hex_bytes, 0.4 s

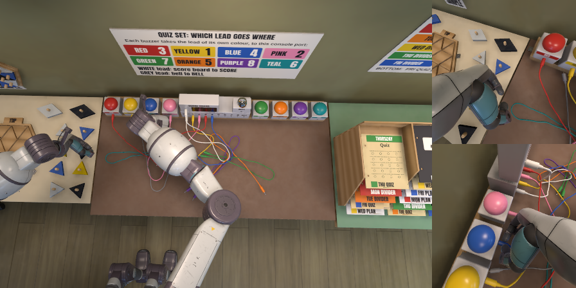R -299 1189 381, -54 78 32, 82 58 -3, 1, tips 22 42 134, 28 70 137, 9 56 79. L -551 1151 222, 53 82 -20, 63 -54 -56, 10, tips 24 -36 133, 26 -80 135, 9 -54 93. Base. Camera 1236, 1 98 22, 100 -1 0

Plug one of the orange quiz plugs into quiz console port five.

6D97656557F67FB7EFE548197BD7FF7ED8707ED8007E8894800800800800800800EA2800800800800800800800800800800800800
